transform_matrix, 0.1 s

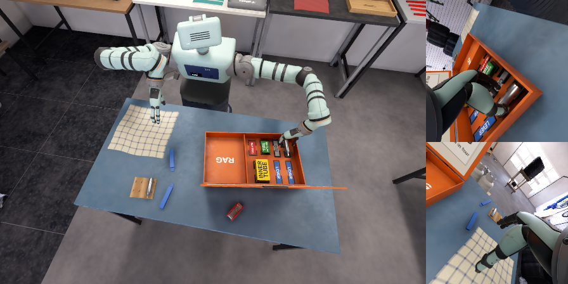R 557 -99 190, 0 0 -100, 100 0 0, 81, tips 13 -10 103, 18 89 104, 3 90 105. L 528 489 40, 18 20 -96, -15 97 17, 33, tips 13 -17 105, 17 -65 105, 3 -61 105. Base. Camera 1045 197 879, -49 -7 -87, -17 99 2
right matrix: 0.000 1.000 -0.003 0.557 1.000 0.000 -0.002 -0.099 -0.002 -0.003 -1.000 0.190; gripper: 0.081; thumb: 0.013 -0.010 0.103; index: 0.018 0.089 0.104; middle: 0.003 0.090 0.105
left matrix: -0.973 -0.151 0.177 0.528 -0.115 0.974 0.197 0.489 -0.203 0.172 -0.964 0.040; gripper: 0.033; thumb: 0.013 -0.017 0.105; index: 0.017 -0.065 0.105; middle: 0.003 -0.061 0.105
base: 0.000 0.000 0.000

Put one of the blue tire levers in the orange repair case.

right matrix: 0.000 1.000 -0.002 0.557 1.000 0.000 -0.001 -0.100 -0.001 -0.002 -1.000 0.190
left matrix: -0.972 -0.159 0.175 0.532 -0.123 0.972 0.198 0.472 -0.201 0.171 -0.965 0.067; gripper: 0.042; thumb: 0.013 -0.011 0.105; index: 0.017 -0.067 0.105; middle: 0.003 -0.068 0.105
